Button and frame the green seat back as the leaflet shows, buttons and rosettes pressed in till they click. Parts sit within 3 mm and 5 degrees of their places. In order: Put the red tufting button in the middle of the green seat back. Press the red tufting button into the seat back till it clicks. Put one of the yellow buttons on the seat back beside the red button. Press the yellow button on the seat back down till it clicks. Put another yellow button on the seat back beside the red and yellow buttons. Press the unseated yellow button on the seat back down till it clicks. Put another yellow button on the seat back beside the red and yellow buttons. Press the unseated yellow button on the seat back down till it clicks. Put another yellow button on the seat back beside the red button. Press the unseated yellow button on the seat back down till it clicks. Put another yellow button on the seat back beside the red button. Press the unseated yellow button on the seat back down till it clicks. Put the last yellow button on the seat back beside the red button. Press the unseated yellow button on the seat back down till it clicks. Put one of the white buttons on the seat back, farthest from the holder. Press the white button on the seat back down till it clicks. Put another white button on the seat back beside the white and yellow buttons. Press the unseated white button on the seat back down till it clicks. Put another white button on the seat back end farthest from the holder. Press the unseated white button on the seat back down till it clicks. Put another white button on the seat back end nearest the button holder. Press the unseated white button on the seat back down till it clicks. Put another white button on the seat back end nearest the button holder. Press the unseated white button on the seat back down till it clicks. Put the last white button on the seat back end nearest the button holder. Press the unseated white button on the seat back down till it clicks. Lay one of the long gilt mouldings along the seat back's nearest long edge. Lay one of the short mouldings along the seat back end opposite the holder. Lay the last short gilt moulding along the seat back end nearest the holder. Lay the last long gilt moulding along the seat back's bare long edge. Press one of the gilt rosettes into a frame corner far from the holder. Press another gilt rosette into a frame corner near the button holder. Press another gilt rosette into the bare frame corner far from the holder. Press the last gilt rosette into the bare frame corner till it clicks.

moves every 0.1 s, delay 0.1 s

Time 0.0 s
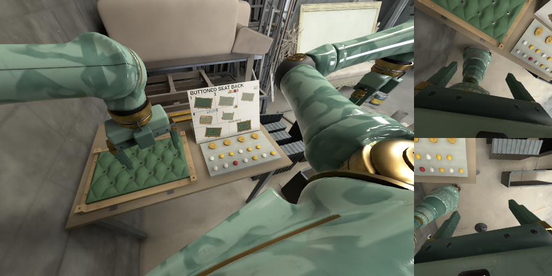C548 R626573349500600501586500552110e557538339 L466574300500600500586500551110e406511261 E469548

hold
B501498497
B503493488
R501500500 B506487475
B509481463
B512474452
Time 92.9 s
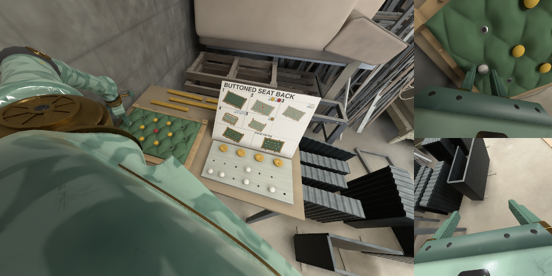C554 R601706155571567521509521403110e541600149 L391642381500600500548500412032e400539327 E543554

L500500500500500500469
hold
hold
hold
hold
L500504500
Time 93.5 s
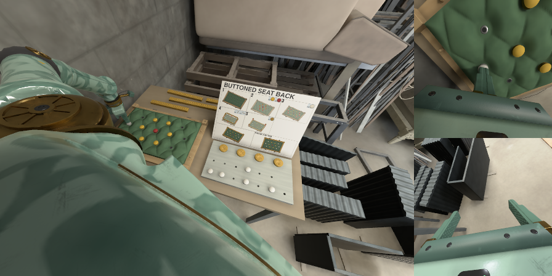C554 R601706155571567521509521403110e541600149 L391642380500600500548500412000e400539327 E543554

L500508500
L501510500
L501512500
L500513500
hold
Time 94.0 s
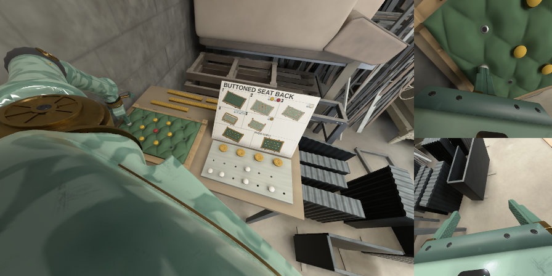C554 R600706155571567522509522403110e540600150 L390643381500600500549500413000e401540330 E543554

hold
L501500499
L505488497499500500515
L518480489
L533478479500500500518
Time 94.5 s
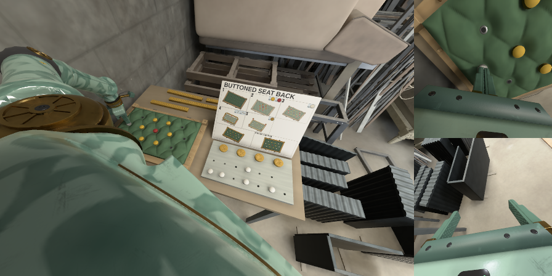C554 R601705154571567521509521403110e541600148 L392641379500600499549499413015e400538325 E543554

L543485474501500500500
L546495473501500500508
L548500473
L548500472
L549499470
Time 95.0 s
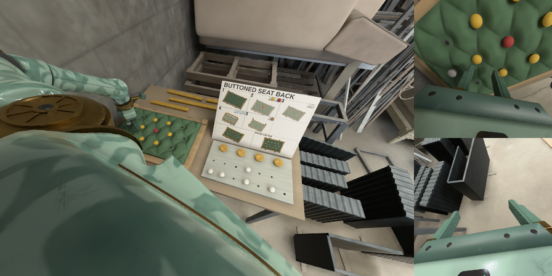C554 R601706155571567521509521403110e541600149 L413636367499600501549501413041e392533316 E543554

L548499470
L548500471
L548501472
L548501471
L547500471
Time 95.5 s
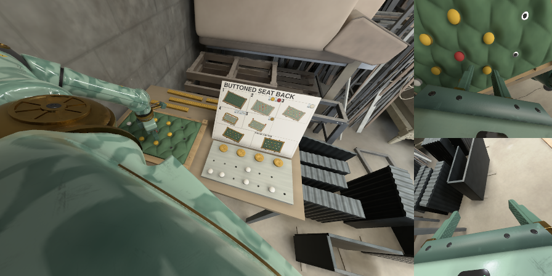C554 R601706155571567521509521403110e541600149 L440635350500600501548501413041e394533320 E543554

L547499472
L548500471
L548500471
L548500471
L548499472e539518527
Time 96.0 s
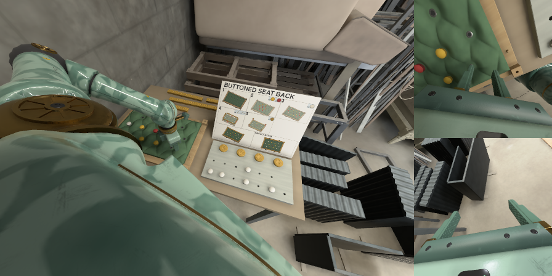C554 R601706155571567521509521403110e541600149 L466635334500600500548500412041e405540332 E543554

L548499471e546517527
L547500472
L547501471
L546503472
L542506474
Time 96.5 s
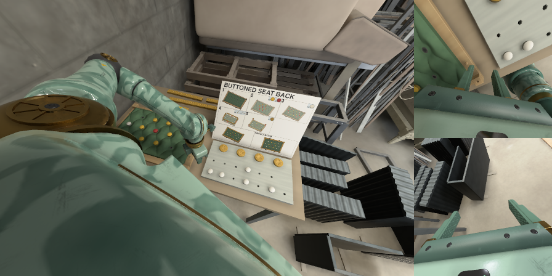C554 R601706155571567521509521403110e540600149 L492635318499600500548500413041e431551345 E543554

L527513483
L511518493
L502513498
hold
hold
